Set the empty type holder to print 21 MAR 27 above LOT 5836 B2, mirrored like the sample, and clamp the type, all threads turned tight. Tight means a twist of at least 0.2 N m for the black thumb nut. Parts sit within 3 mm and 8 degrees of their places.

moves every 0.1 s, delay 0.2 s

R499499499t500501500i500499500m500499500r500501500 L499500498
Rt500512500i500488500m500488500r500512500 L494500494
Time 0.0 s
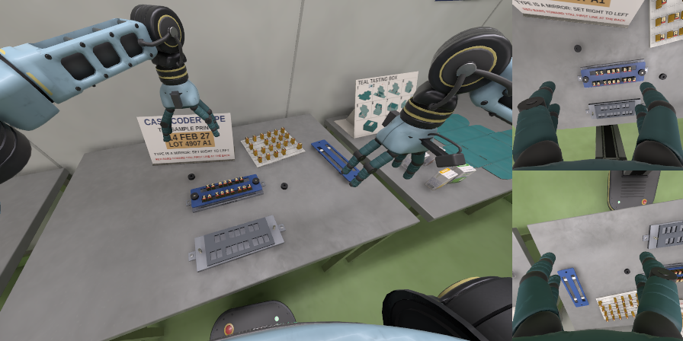C548 R570572314500600500401500485112t519434631i519566631m481566631r481434631e622541264 L456569351500600500599500516112t519566631i519434631m481434631r481566631e418526285

L487501486
Rt500511500i500489500m500489500r500511500 L476502475
Rt500510499i500490499m500490499r500510499 L464504464
Rt500511500i500490500m500490500r500510500 L456505456
Rt500511500i500489500m500489500r500511500 L453505452
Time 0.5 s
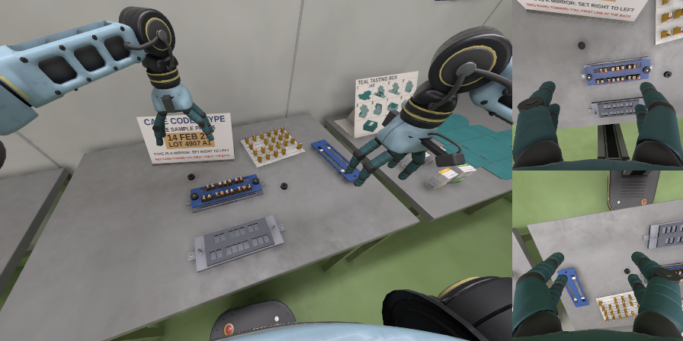C548 R570572314500600500401500485088t519448631i519552632m481552632r481448632e621540264 L450569345500600500599500516112t519566631i519434631m481434631r481566631e408525280

Rt500504500i500494500m500494500r500506500 L452505451
Rt500514499i500478498m500478498r500522498 L452505451
Rt500505500i500494500m500494500r500506500 L452506451
Rt500515498i500478497m500478497r500522497 L452506451e464512450
Rt500494500i500507500m500507500r500493500 L452506451
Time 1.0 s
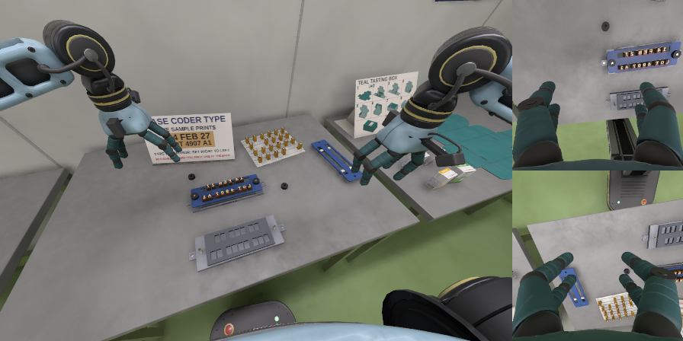C548 R570571314500600500401500485053t519464631i519534631m481534631r481466631e622540264 L430572326500600501599500516112t519566631i519434631m481434631r481566631e387529263

L452505451
Rt500491501 L455505453
L458505457
Rt500499500 L465504464
L473503472
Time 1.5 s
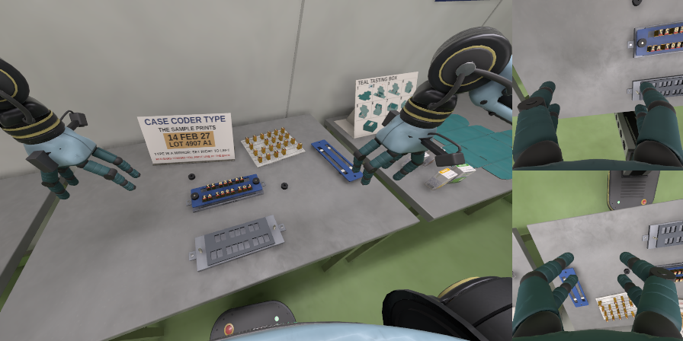C548 R570571315500600500401500485064t519459631i519540631m481540631r481460631e622540264 L410574307500600501599500515112t519566631i519434631m481434631r481566631e375537241

L483502482
hold
L497500496
hold
hold
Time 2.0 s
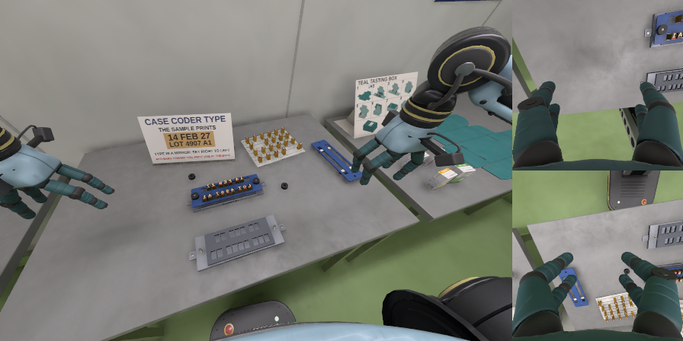C548 R570571315500600500401500485065t519459631i519540631m481540631r481460631e622540264 L403575299500600500599500516112t519566631i519434631m481434631r481566631e373542233

hold
hold
R500500498
R501499497 L500499498
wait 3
R500500499
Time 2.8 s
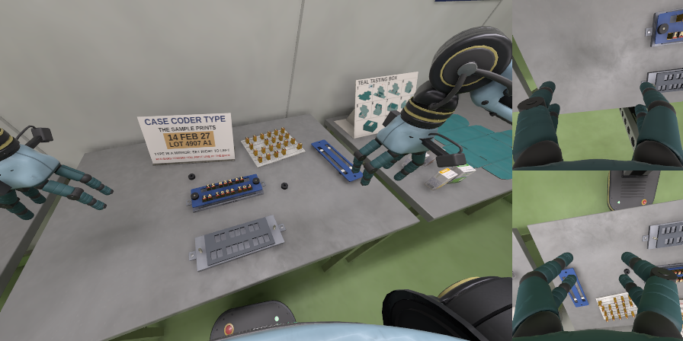C548 R570571314500600500401500485065t519459631i519540631m481540631r481460631e622541264 L403575299500600500599500516112t519566631i519434631m481434631r481566631e373542232

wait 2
B501497503
B503489511
B506479522
B509468533
B512458543
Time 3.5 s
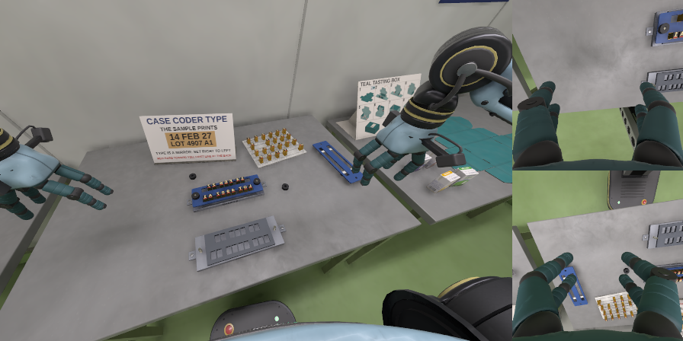C548 R570571314500600500401500485065t519459631i519540631m481540631r481460631e624541265 L403575299500600500599500516112t519566631i519434631m481434631r481566631e374542233

B515450552
B517445558
B519441562
B520438565
B520437567
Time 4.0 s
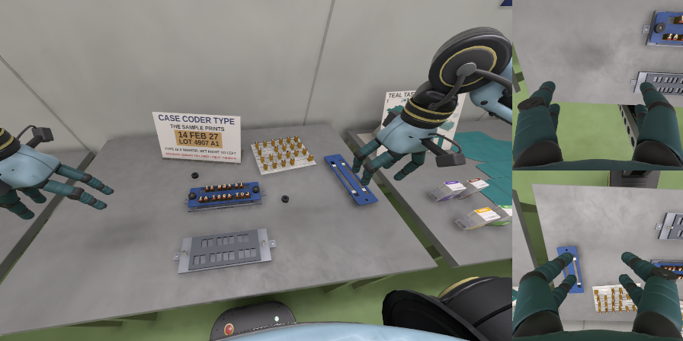C548 R570571315500600500401500485065t519459631i519540631m481540631r481460631e622541265 L403575299500600500599500516112t519566631i519434631m481434631r481566631e373542233

B520438566
B519441562
B517445557
B515452550
B512460542
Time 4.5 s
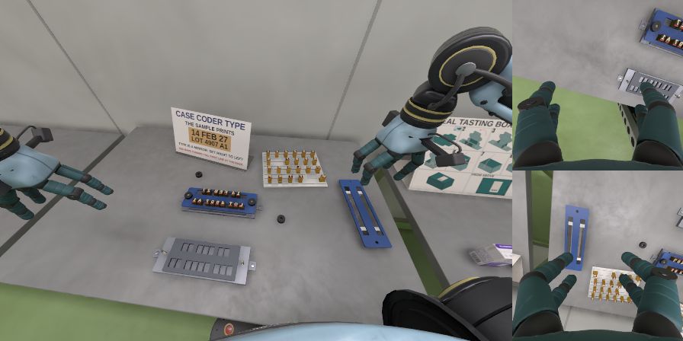C548 R570572314500600500401500485065t519459631i519540631m481540631r481460631e621540264 L403575299500600500599500516112t519566631i519434631m481434631r481566631e372542232

B509469532
B506479522
B503490511
hold
hold
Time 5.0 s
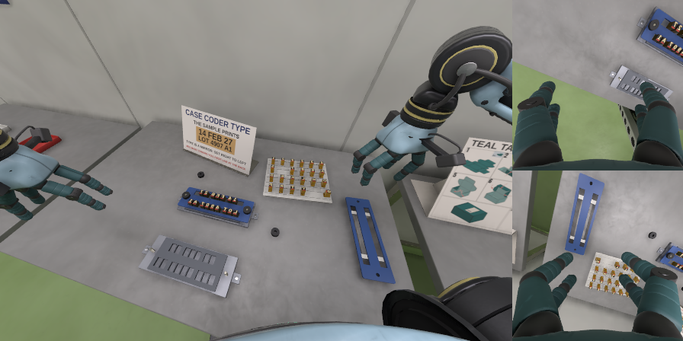C548 R569572314500600500401500485065t519459631i519540631m481540631r481460631e621540263 L402575299500600500599500516112t519566631i519434631m481434631r481566631e371542231

hold
hold
hold
R499500504500497500500
R495500509500492500500
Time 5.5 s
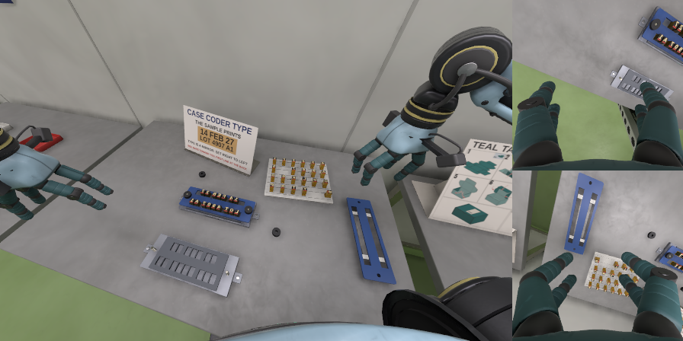C548 R570571314500600500401500485065t519459631i519540631m481540631r481460631e622541264 L403575299500600500599500516112t519566631i519434631m481434631r481566631e373542232

R490500517500487500500
R486501523500482500500e489483519
R484502527501480500500e486483523
R484502528501478500500
R484502528501478500500
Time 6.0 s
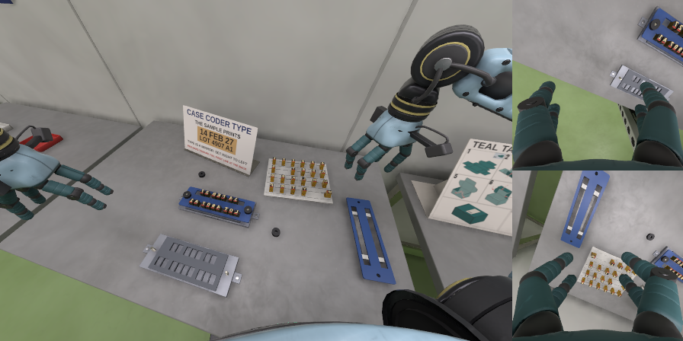C548 R566572322500600499406500467065t519459631i519540631m481540631r481460631e619534270 L403575299500600500599500516112t519566631i519434631m481434631r481566631e373542232

R484501528501477501500
R484501528501477501500
R484501528501477501500
R484501529501478500500
R484501529501478500500
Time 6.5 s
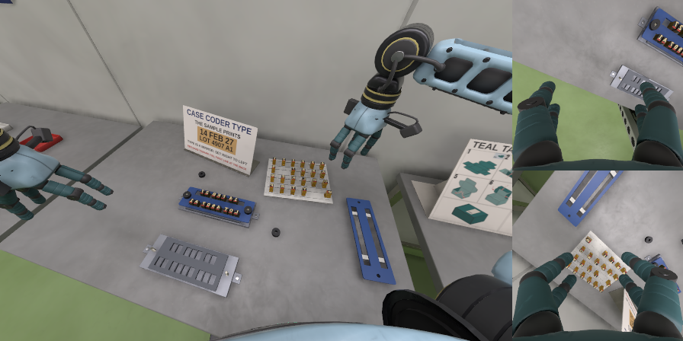C548 R560573333500600499420500440065t519459631i519540631m481540631r481460631e613529277 L403575299500600500599500516112t519566631i519434631m481434631r481566631e373542232

R485502528501478500500
R486502527501477500500
R486502527501477501500
R486501527501477501500
R486501527501478500500
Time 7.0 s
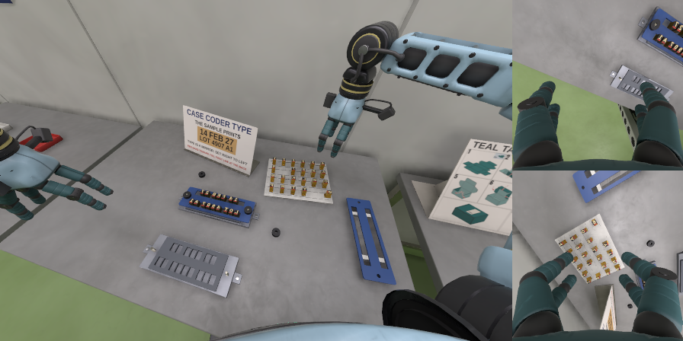C548 R553574346500600499446499416065t519459631i519540631m481540631r481460631e602525288 L403575299500600500599500516112t519566631i519434631m481434631r481566631e373542232

R486501527501478500500
R487501525501480500500e475497517
R489501522501482500500
R492501516501486500500
R495500511501489500500
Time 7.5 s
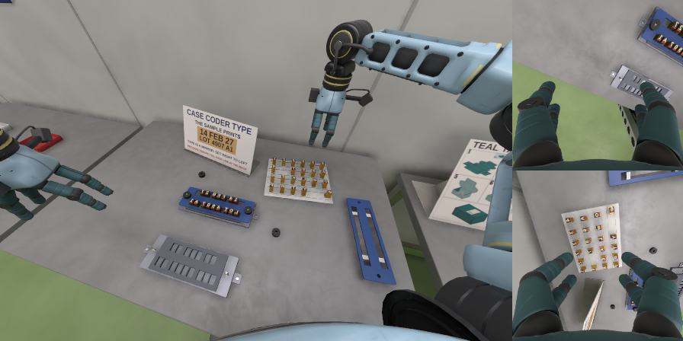C548 R547574358500600499474499403065t519459631i519540631m481540631r481460631e592524296 L403575299500600500599500516112t519566631i519434631m481434631r481566631e373542232

R497500506
hold
hold
hold
R497507503501500503500t500506500i500494500m500494500r500506500
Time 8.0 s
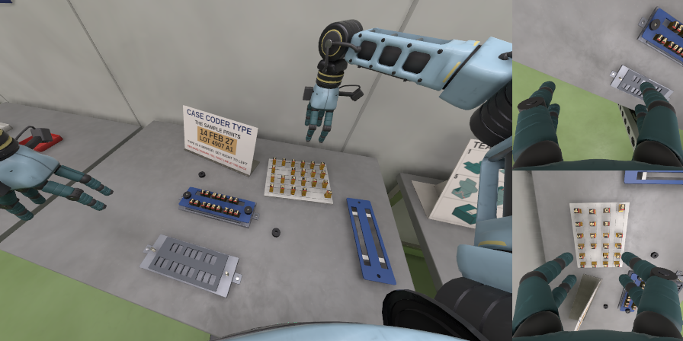C548 R546575361500600500484500401065t519459631i519540631m481540631r481460631e589524298 L403575299500600500599500516112t519566631i519434631m481434631r481566631e373542232

R493517507501500507500t500512500i500488500m500488500r500512500
R488531514502501512500t500512500i500488500m500488500r500512500
R484541519503501515500t500512500i500488500m500488500r500512500
R481549522503501518500t500511500i500488500m500488500r500512500
R479552523504501519500t500507499i500489498m500489498r500511498
R479553523504501520500t500504500i500496500m500496500r500504500
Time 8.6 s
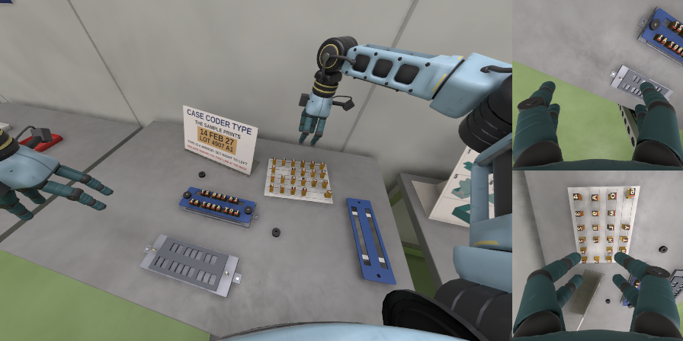C548 R541585367487599502483500401038t519473631i519528631m481528631r481472631e590532301 L403575299500600500599500516112t519566631i519434631m481434631r481566631e373542232

R479553523504502519500t500507498i500490497m500490497r500510497
R481549521504502518500t500516494i500478491m500478491r500522491
R483544519504501516500t500504499i500494499m500494499r500506499
R488535514503501512500t500495502i500506503m500506503r500494503
R492526509503501509500t500491504
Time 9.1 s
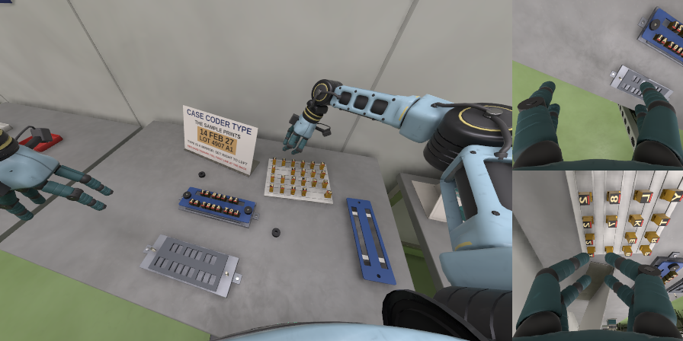C548 R531607377461592506482499402005t519488628i519509627m481509627r481491627e587546305 L403575299500600500599500516112t519566631i519434631m481434631r481566631e373542232

R496515504i500509503m500509503r500491503
hold
hold
R500500499
hold
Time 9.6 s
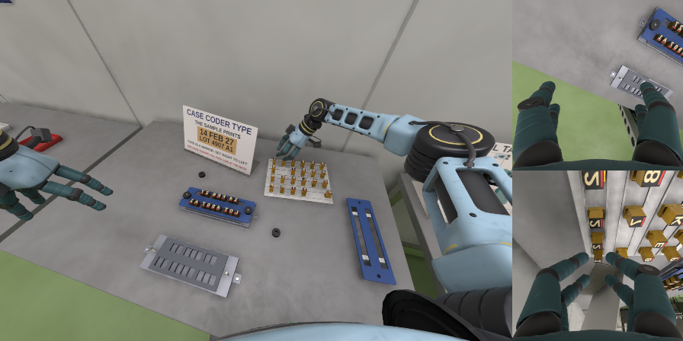C548 R528616380453588509481500402023t519480631i519519631m481519631r481481631e586551306 L403575299500600500599500516112t519566631i519434631m481434631r481566631e373542232

hold
R499505499500498500500
R499511498499497500500
R499515498
R499515499
R500513499
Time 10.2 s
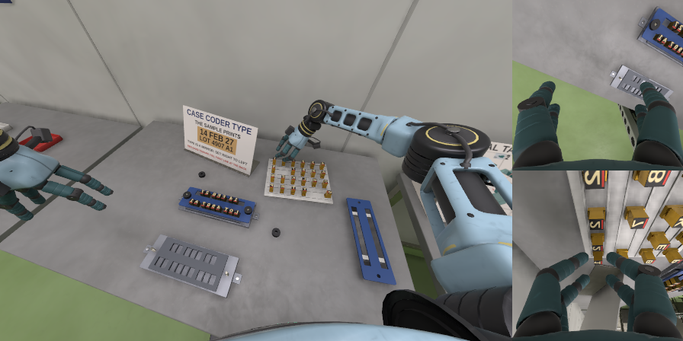C548 R528618380452588508483500401023t519480631i519520631m481520631r481480631e584553307 L403575299500600500599500516112t519566631i519434631m481434631r481566631e373542232

R500509499
hold
hold
hold
hold
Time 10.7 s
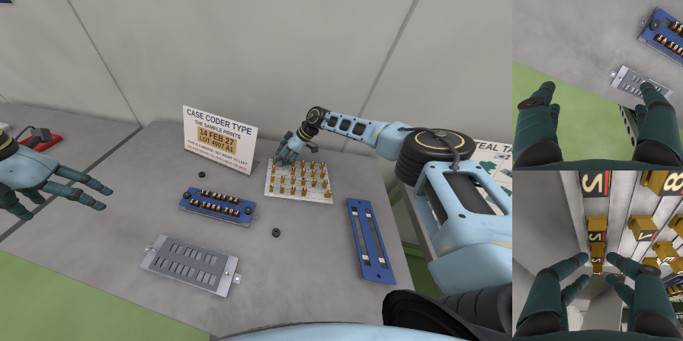C548 R528623380452588507483499401023t519480631i519520631m481520631r481480631e583555307 L403575299500600500599500516112t519566631i519434631m481434631r481566631e373542232

Rt500505500i500495500m500495500r500505500
hold
Rt500505500i500495500m500495500r500505500
Rt500505500i500495500m500495500r500505500
Rt500505500i500495500m500495500r500505500
Rt500500499i500500499m500495500r500505500
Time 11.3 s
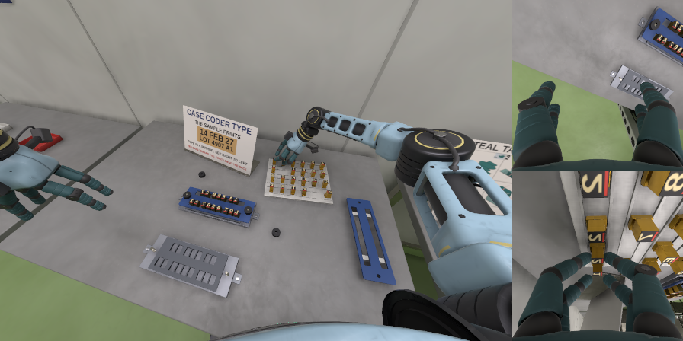C548 R528623380452588507483499401014t519485631i519515631m481515631r481485631e583555307 L403575299500600500599500516112t519566631i519434631m481434631r481566631e373542232

Rt500499499i500500499m500495500r500505500
Rm500495500r500505500
Rm500495500r500505500
Rm500497500r500503500
Rt500506498i500491497m500493496r500507496
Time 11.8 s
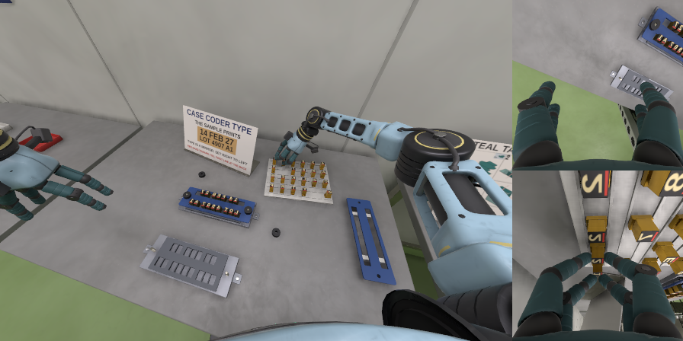C548 R528623380452588507483499401015t519485631i519516631m481508631r481492631e583555307 L403575299500600500599500516112t519566631i519434631m481434631r481566631e373542232

Rt500511496i500483493m500485492r500515492
Rt500515494i500478490m500480488r500520488
hold
R501494499i500479490m500481489r500519489
R501484499
R497477495
R490474488e507482497 Le500499501
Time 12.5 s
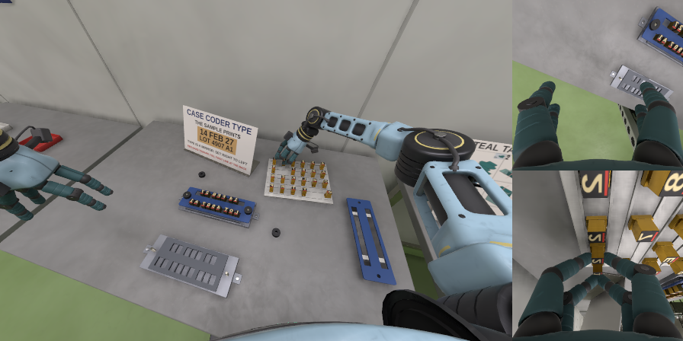C548 R528622380452588507483499401010t519487630i519514630m481505630r481495630e584554307 L403575299500600500599500516112t519566631i519434631m481434631r481566631e373542232

R479477478
R467484466500501500500
R458491457
R453496451500502500500
R451498450
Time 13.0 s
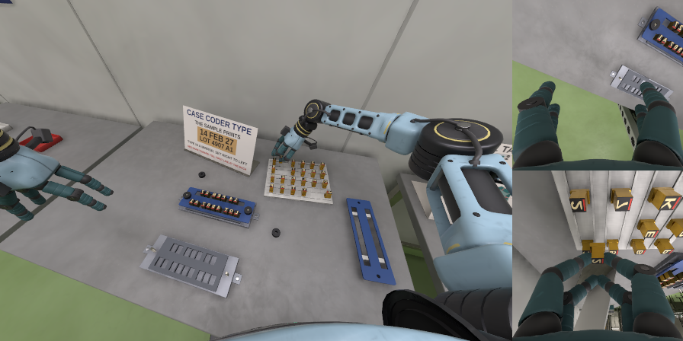C548 R520614373453588508483500402010t519487630i519514630m481505630r481495630e588547305 L403576299500600500599500516112t519566631i519434631m481434631r481566631e373542232

R451499449500502501500
R451499449
R451499449499501501500e479483506
R451499450499501501500
R451500450499502500500
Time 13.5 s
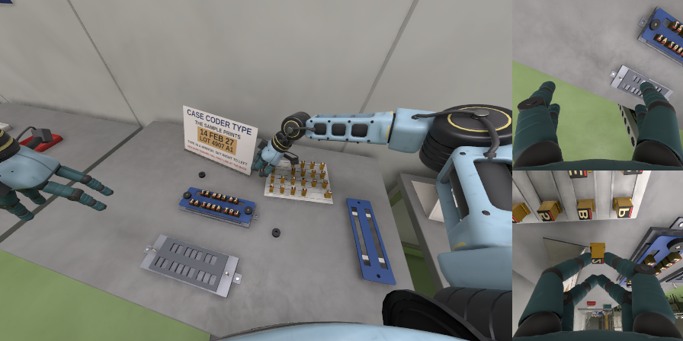C548 R501613354453588510480500402010t519487630i519514630m481505630r481495630e586542305 L403576299500600500599500516112t519566631i519434631m481434631r481566631e373542232

R451500450
R451499449500502500500
R451499449500502501500
R452499449
R452500450499502501500e449486498
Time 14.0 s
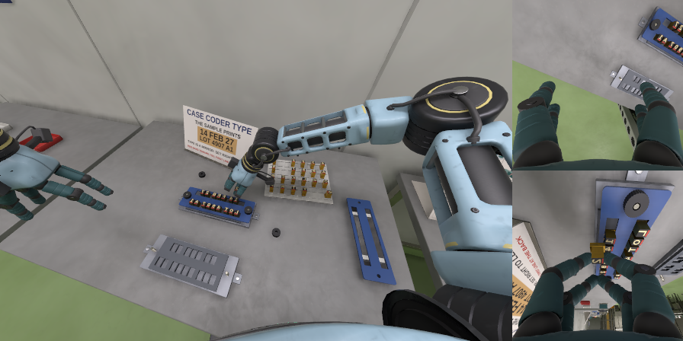C548 R477613332453588511477500403010t519487630i519514630m481505630r481495630e569532309 L403575299500600500599500516112t519566631i519434631m481434631r481566631e373542232

R452499450
R452499450499502500500
R452499450500502500500
R452499450
R452499450500502501500
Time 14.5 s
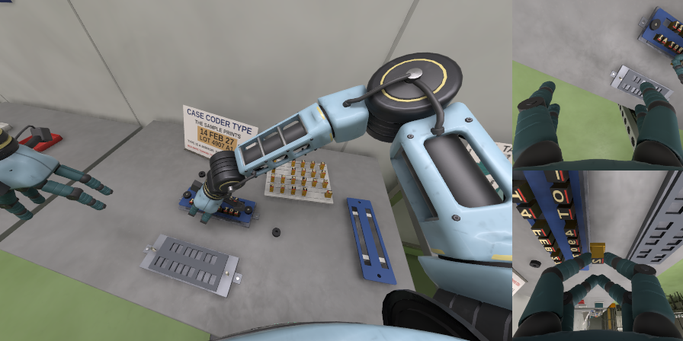C548 R456612311454588512475500403010t519487630i519514630m481505630r481495630e546527307 L403575299500600500599500516112t519566631i519434631m481434631r481566631e373542232

R454499452e448503481
R457500455500502501500e453507481
R464501462e463515486
R473503470e474522493
R483502481e485521498
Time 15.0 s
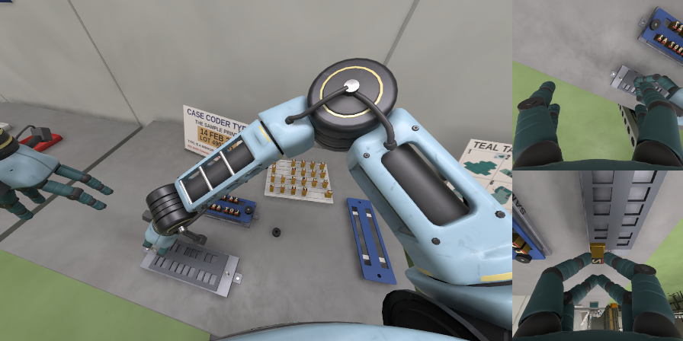C548 R436613292454588513472500404010t519487630i519514630m481505630r481495630e525529300 L403575299500600500599500516112t519566631i519434631m481434631r481566631e373542232

hold
hold
hold
R501500499
hold
